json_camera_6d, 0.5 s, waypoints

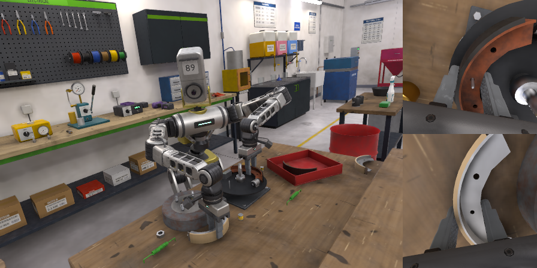R 48 326 813, 9 95 28, -56 -18 81, 31. L 224 164 1091, 10 95 28, -71 27 -65, 31. Base. Camera 567, -10 -95 -28
{"right": {"position": [0.048, 0.326, 0.813], "rotation": [-0.826, 0.233, -0.513, -0.555, -0.185, 0.811], "gripper": 0.031}, "left": {"position": [0.224, 0.164, 1.091], "rotation": [0.698, 0.134, -0.703, -0.709, 0.267, -0.653], "gripper": 0.031}, "base": [0.000, 0.000, 0.000]}

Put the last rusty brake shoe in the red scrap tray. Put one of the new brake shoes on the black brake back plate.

{"right": {"position": [0.046, 0.307, 0.809], "rotation": [-0.828, 0.232, -0.510, -0.552, -0.187, 0.813], "gripper": 0.021}, "left": {"position": [0.223, 0.152, 1.088], "rotation": [0.697, 0.134, -0.705, -0.710, 0.265, -0.652], "gripper": 0.000}, "base": [0.000, 0.000, 0.000]}
